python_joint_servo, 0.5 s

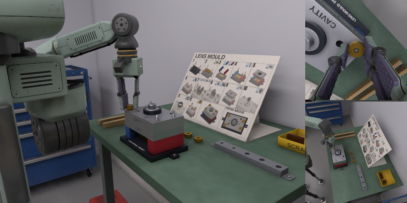R joints -93 107 51 131 50 105 92, 478 98 983, -1 0 -100, -62 78 0, 26. Torso joints 569. Base. Camera 76 -605 1188, 56 79 -24, 81 -58 -4
arm.servo_j([-1.623, 1.865, 0.895, 2.285, 0.880, 1.841, 1.608])
arm.gripper.move(0.026)
torso.move(0.569)
base.move(0.000, 0.000, 0.000)

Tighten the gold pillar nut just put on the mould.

arm.servo_j([-1.564, 1.799, 0.873, 2.283, 0.902, 1.910, 2.743])
arm.gripper.move(0.021)
